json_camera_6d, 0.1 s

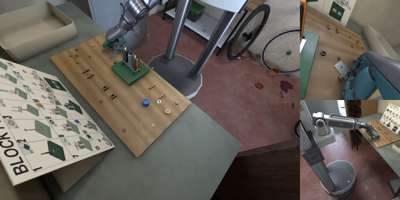R -181 -261 717, -11 49 86, -97 12 -20, 13, tips 17 25 104, 17 70 105, 7 36 87, -9 32 78, -19 32 70. Base. Camera 1325, 11 -49 -86
{"arm": {"position": [-0.181, -0.261, 0.717], "rotation": [0.202, 0.862, -0.464, -0.973, 0.121, -0.198], "gripper": 0.013, "thumb": [0.017, 0.025, 0.104], "index": [0.017, 0.070, 0.105], "middle": [0.007, 0.036, 0.087], "ring": [-0.009, 0.032, 0.078], "little": [-0.019, 0.032, 0.070]}, "base": [0.000, 0.000, 0.000]}

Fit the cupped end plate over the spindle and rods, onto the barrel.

{"arm": {"position": [-0.181, -0.261, 0.717], "rotation": [0.202, 0.862, -0.464, -0.973, 0.121, -0.198], "gripper": 0.006, "thumb": [0.017, 0.030, 0.104], "index": [0.017, 0.066, 0.105], "middle": [0.007, 0.037, 0.087], "ring": [-0.009, 0.032, 0.078], "little": [-0.018, 0.032, 0.070]}, "base": [0.000, 0.000, 0.000]}
